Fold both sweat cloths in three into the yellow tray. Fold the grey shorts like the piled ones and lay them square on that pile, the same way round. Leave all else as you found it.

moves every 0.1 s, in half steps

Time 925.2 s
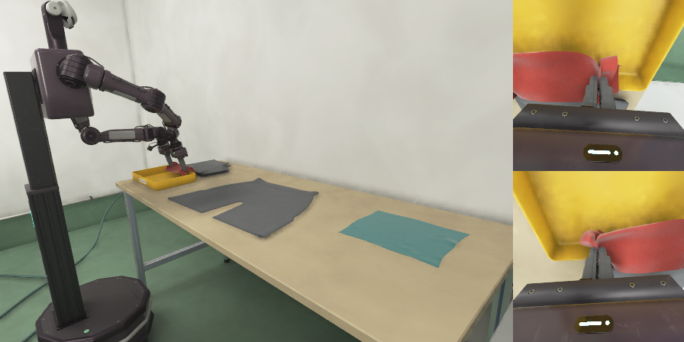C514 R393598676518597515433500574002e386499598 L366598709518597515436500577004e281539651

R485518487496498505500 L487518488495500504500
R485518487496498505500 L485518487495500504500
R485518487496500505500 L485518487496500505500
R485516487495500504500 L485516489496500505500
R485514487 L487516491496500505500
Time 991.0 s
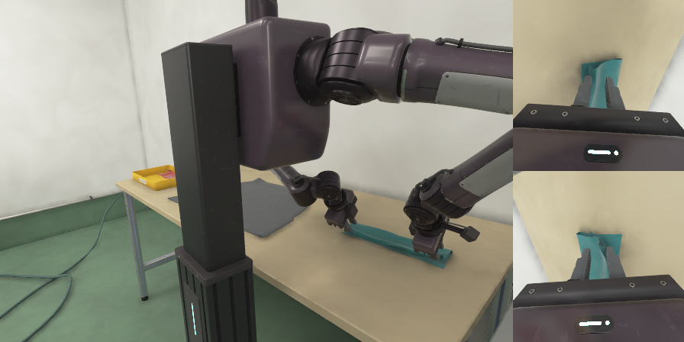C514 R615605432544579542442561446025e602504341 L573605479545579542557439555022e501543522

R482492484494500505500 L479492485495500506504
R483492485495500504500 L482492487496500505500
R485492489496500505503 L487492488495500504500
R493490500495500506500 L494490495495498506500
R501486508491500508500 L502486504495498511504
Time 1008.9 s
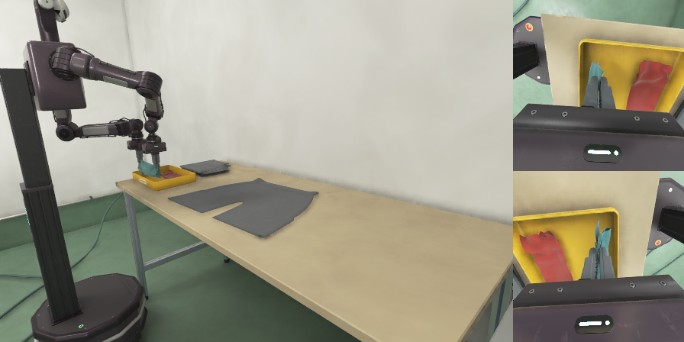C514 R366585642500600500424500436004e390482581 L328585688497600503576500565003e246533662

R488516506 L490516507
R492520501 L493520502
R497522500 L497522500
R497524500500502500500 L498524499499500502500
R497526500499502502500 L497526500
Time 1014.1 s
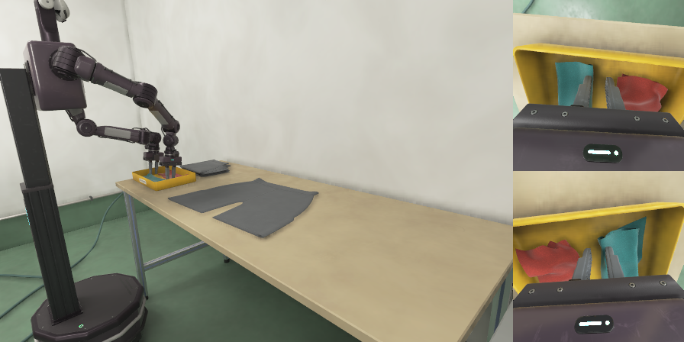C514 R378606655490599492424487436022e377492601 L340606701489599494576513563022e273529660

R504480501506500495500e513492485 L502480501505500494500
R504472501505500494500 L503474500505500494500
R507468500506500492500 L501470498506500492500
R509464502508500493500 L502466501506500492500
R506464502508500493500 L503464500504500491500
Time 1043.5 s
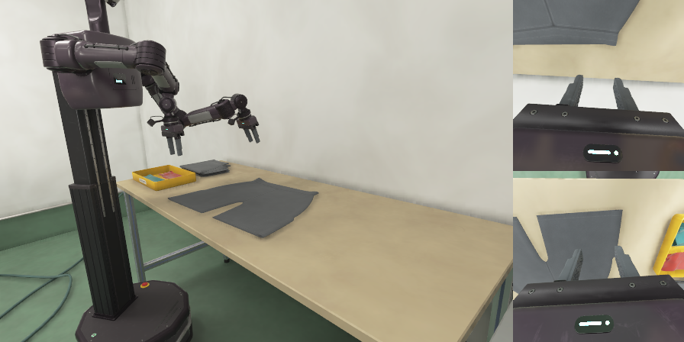C514 R409558584504600503429501571051e416465512 L497555633529593523437500578048e400525644

R471494546502504501495 L497494538500486500500
R475494541 L497496535501488498500
R478496533500502500500 L498498530501490498500
R487496518 L498496516
R495498504 L498496503500500500497
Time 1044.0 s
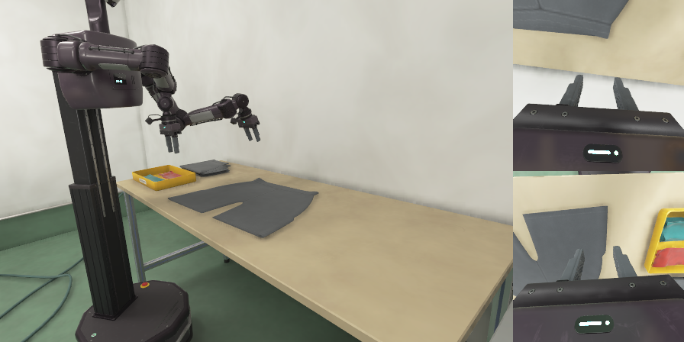C514 R405557593504600503431501572046e416466522 L497555641527593525431500572048e400524646

R497498498
hold
hold
hold
hold
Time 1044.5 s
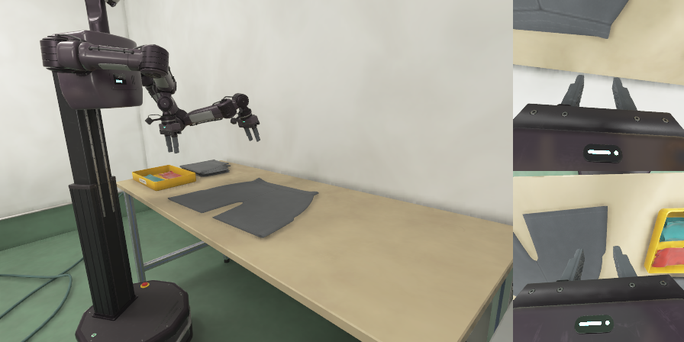C514 R405557592504600503431500572046e416466522 L497555641527593525431500573045e400524646

hold
hold
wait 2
R498500496 L498496496
R498500493 L496496495
L496496495
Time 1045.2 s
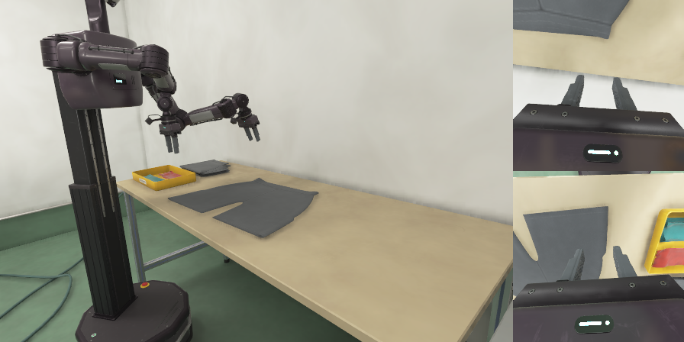C514 R405557592504600503431500572046e416466521 L497555640527593525431500573045e400524646

hold
hold
hold
R497502498 L497502498
R497512498e501510498 L497512498e507510498
R497526498e501524498 L497524498e507524498
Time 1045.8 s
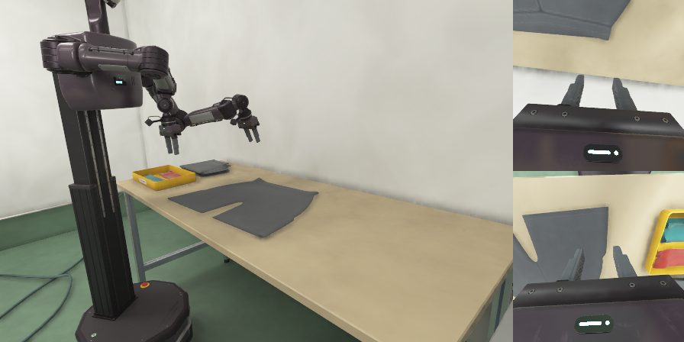C514 R405558592504600503431500572046e416467521 L497556640527593525431500573045e400525646

R498538499e501536498 L498536499e504536498
R498546499e500544500 L497546500e502542494
R498552499e500548500 L497550500e499546492
R496546499e500546497 L498544499e501542496
R496538499e500542497 L497538498e504540498
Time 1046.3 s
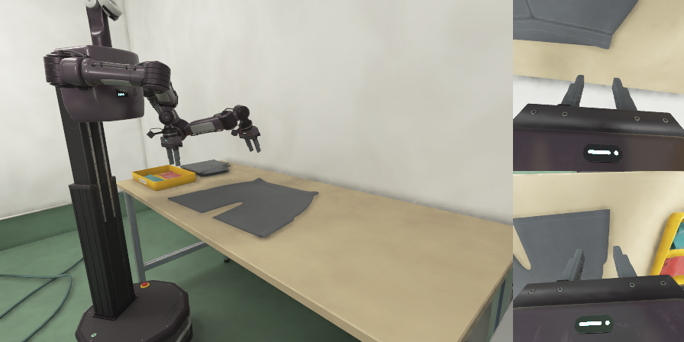C514 R405572592503600503431500572046e416479522 L497570640527593525431500573045e400537645

R497536498e500540497 L497536498e504540498
R498542499e500542497 L497540498e502542497
R498542499e501542498 L497542498e502542497
R498542499e501542498 L498540499e502542497
R497540498e500542497 L498540499e504542498
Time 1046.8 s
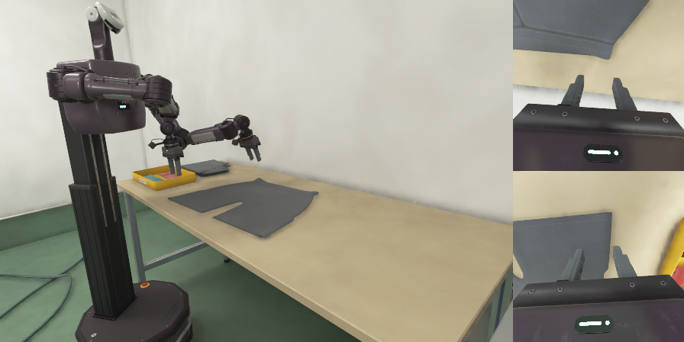C514 R405584592504600503431500572046e416491522 L497582640527593525431500573045e400548645

R496542499e500542497 L497540498e504542498
R498542499e501542498 L497540498e504542498
R498538499e500542497 L497538500e504542498
R498530499e501538496 L497528500e506538502
R497518498e500524497 L498516499e506526502
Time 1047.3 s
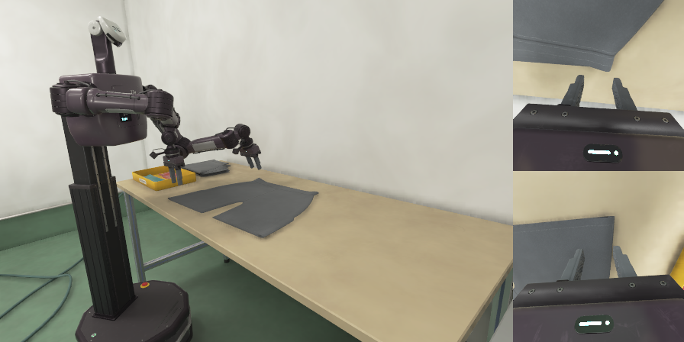C514 R405594592504600503431500572046e416502521 L497592640527593525431500573045e400560645

Le506510499
R497500500
hold
hold
hold
R496512499 L499512504
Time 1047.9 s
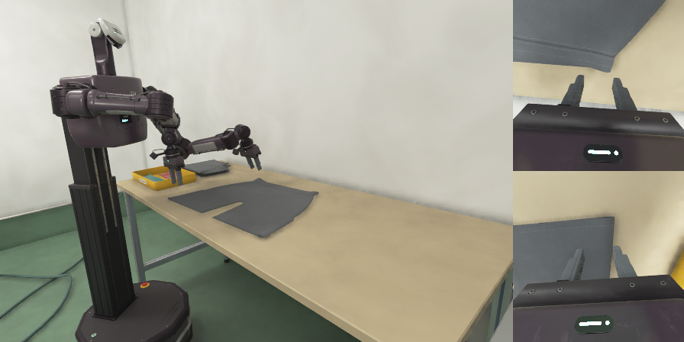C514 R405594592504600503431500572046e416503522 L497592640527593525431500573045e401561646

R492522501 L500524510
R490526503500502497500 L501530513
R492526504 L502528511498498499500
R492526504498500499500 L502528511
R492526501498500499500 L502528511500500497500
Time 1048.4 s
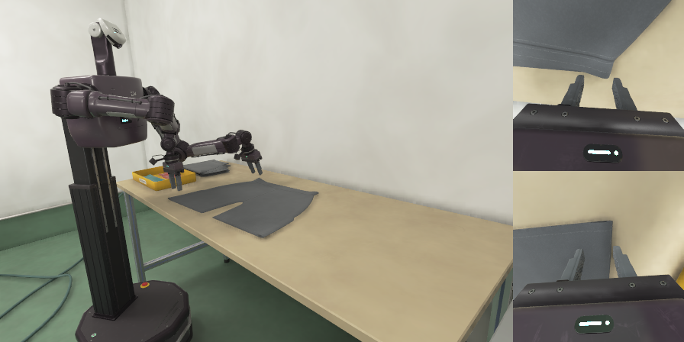C514 R403601593505600502431502573046e415507524 L498600644527593525431501572045e398564640

R492526501500500497500 L502528511
R493526502500500497500 L502528511498500499500
R494526501 L500526507
R497524500 L497522500
R498520499 L498518499501500498500
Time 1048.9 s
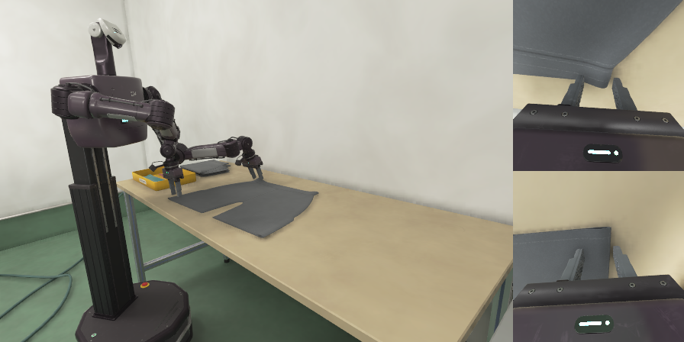C514 R402609594506600501431503573046e414511527 L499608646528593524431502572045e397566634

R497514498e496516499 L498516499
R497510500e495522496 L497510500
R497508500e496520495 L496506499
R498504499e498512496 L497506498
R498504499
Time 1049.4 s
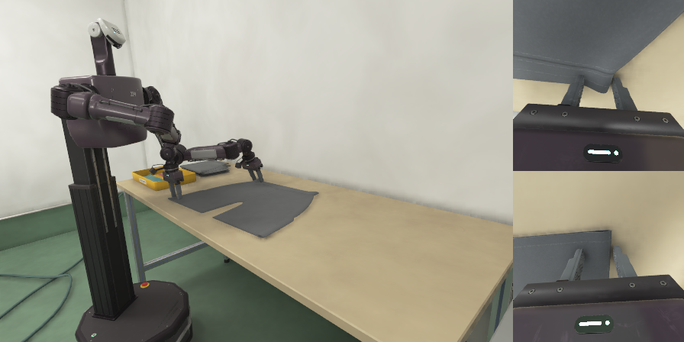C514 R402612594506600501431503572046e413515526 L499610646529593524431503572045e396566633

hold
hold
hold
R498502499500500500495 L496504499500500503494
hold
L497504500502500501496
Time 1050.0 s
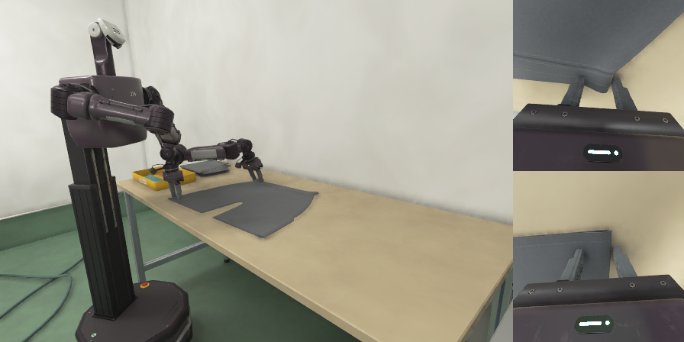C514 R402612594506600501431504572046e413516527 L499610646529593524431503572041e396566633

hold
L496504499
R497502500502500501497
R497502500502500501490
hold
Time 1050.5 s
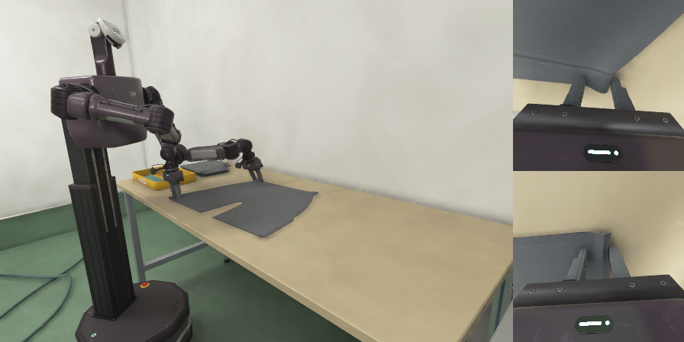C514 R402611594506600501431504572033e413516527 L499610646529593524431503572042e396566633

R498504499502500501504 L498504499499500502492
R500504497 L500504497
R501504496500500500497 L501504496502500501490
R502504494 L501504496
R503504492500500500490 L501504496
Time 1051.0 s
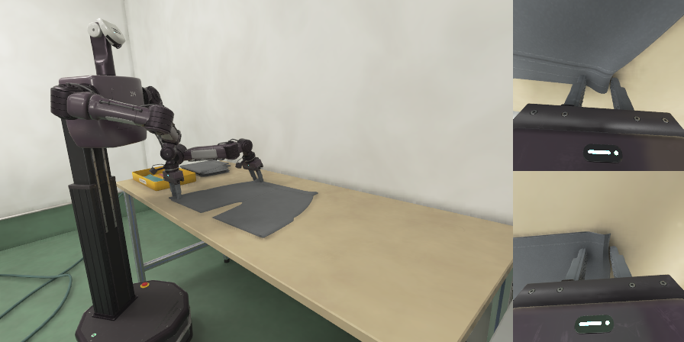C514 R402612593506600501431504572036e413515526 L499610646529593524431503572039e397566632

R503504492 L501506496500500500490
R502504494502502501490 L501506496
R501504496 L500504497500500503497
R501504496500500500492 L501506496500500503490
R502504494 L501506496
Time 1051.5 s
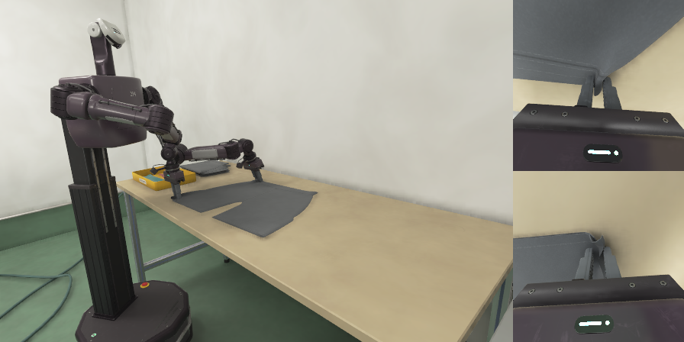C514 R403611592506600501432504573015e413515525 L500610644529593524431503572014e398566632

R502504494502500501495 L498506496502500501496
R502504494 L501506496
R502504494500500500494 L501506496499500502494
R503504492500500500494 L501506496499500502494
R504504491 L502506494
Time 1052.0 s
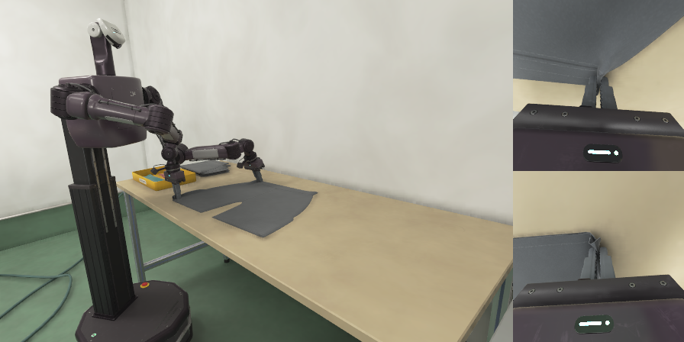C514 R404611592506600502431503573005e413515524 L501610644529593524431503572006e399565632

R504504491 L503506492
R504504491 L502506494
L501506496500500500490
R499504494498500499490
hold
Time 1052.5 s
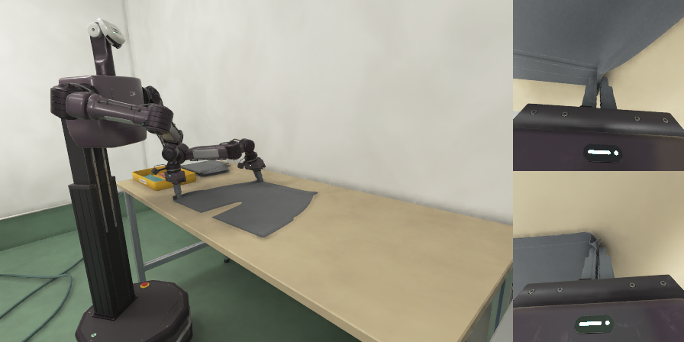C514 R405611591506600502432503573003e414515523 L502610643529593524431503572005e399565631

hold
R498504496
R498502496 L497504498
R499498494 L497502498
R500494493 L500500497
R502490494 L500496497
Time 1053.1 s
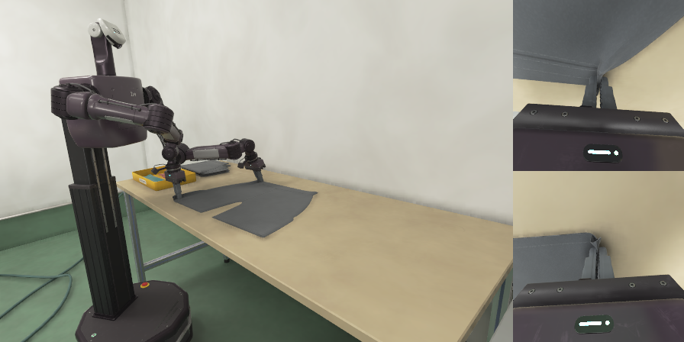C514 R405611590506600501432503573003e414515522 L502610643528593524431503572005e399565632

R502484494502500501500 L500492497
R502480494 L500490497
R503476492 L501486496
R505472489502500501500 L501486496502500501500
R508466486 L500486497
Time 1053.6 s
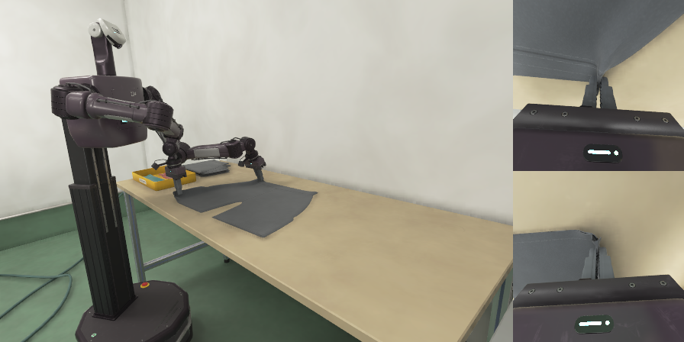C514 R407604588505600503431502573003e415512519 L502608642528593524431502572005e401564633

R512462484500500503500 L501486496502500501500
R512460484502500504500e506466475 L502484494503500502500
R514458481503500502500e506452475 L504484495
R516456482503500502500e505450469 L502484497503500502500
R517458480504500505500e501464471 L502486494503500502500
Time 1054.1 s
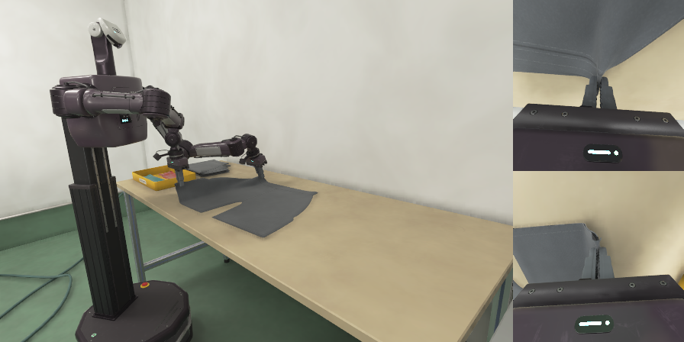C514 R412593583503600505432498573003e416501512 L504604641526593527431498572005e404562636

R515460479504500505500e499470467 L502486494503500502500
R517462477505500504500e498458469 L503482492503500502500e512496501
R517464477505500504500e496458468 L503482492503500502500e518492509
R517464477505500506500e493470465 L504482495505500504500
R518464479505500506500 L505484494505500504500
